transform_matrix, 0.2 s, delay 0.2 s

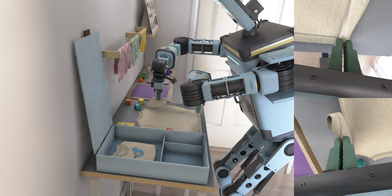R 492 -176 84, -3 -21 -98, 13 97 -22, 3. L 266 -126 37, -3 -21 -98, -14 -97 22, 5. Base. Camera 573 1206 648, -1 -92 -38, -100 0 4
right matrix: -0.991 0.131 -0.034 0.492 0.136 0.967 -0.214 -0.176 0.005 -0.217 -0.976 0.084; gripper: 0.003
left matrix: 0.990 -0.135 -0.034 0.266 -0.139 -0.967 -0.215 -0.126 -0.003 0.217 -0.976 0.037; gripper: 0.005
base: 0.000 0.000 0.000

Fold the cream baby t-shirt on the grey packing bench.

right matrix: -0.991 0.125 -0.057 0.498 0.137 0.922 -0.362 -0.131 0.008 -0.367 -0.930 0.087; gripper: 0.001
left matrix: 0.990 -0.129 -0.054 0.268 -0.140 -0.925 -0.354 -0.113 -0.005 0.358 -0.934 0.039; gripper: 0.006
